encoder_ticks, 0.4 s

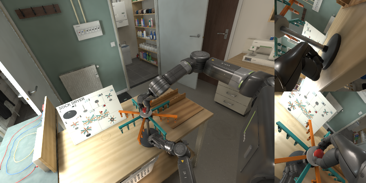R joints 98 26 -92 104 59 -90 92, 501 -68 264, 1 0 -100, 97 -24 1, 25, tips 22 26 124, 24 66 125, 6 67 125, -10 41 56, -22 41 51. L joints 14 6 -58 94 -52 -58 46, 461 -30 20, 63 22 -74, -75 41 -52, 0, tips 21 -44 80, 17 -51 125, 6 -43 75, -10 -40 66, -22 -38 60. Torso joints 390. Base. Camera 168 351 758, 55 -62 -56, -81 -57 -15
3159,2348,997,3236,2724,1023,3092,25,22,26,124,24,66,125,6,67,125,-10,41,56,-22,41,51,2208,2115,1385,3113,1461,1385,2567,0,21,-44,80,17,-51,125,6,-43,75,-10,-40,66,-22,-38,60,390,0,0,2048

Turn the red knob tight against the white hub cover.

3139,2471,1019,3239,2852,1327,2548,37,18,19,124,23,74,125,6,75,126,-10,40,59,-21,41,54,2207,2117,1386,3107,1468,1384,2565,0,21,-45,80,18,-44,122,6,-43,76,-10,-40,66,-22,-38,60,388,0,0,2048
